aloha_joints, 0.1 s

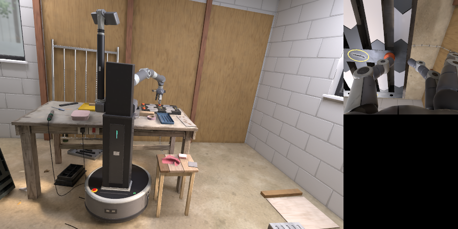R joints 18 69 -13 39 -13 87 -60, 759 -292 70, -1 -1 -100, 99 15 -1, 36, tips 0 -30 175, 30 119 163, 0 29 178, -30 124 158. Torso joints 717. Base. Camera -1557 -324 600, 96 -6 -28, -3 -99 11
[0.318, 1.201, -0.220, 0.688, -0.236, 1.514, -1.051, 0.23, 0.000, -0.030, 0.175, 0.030, 0.119, 0.163, 0.000, 0.029, 0.178, -0.030, 0.124, 0.158, 0.717, 0.000, 0.000, 0.000]

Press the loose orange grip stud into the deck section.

[0.320, 1.207, -0.214, 0.698, -0.224, 1.489, -1.044, 0.25, 0.000, -0.032, 0.176, 0.030, 0.123, 0.159, 0.000, 0.029, 0.178, -0.030, 0.124, 0.158, 0.716, 0.000, 0.000, 0.000]
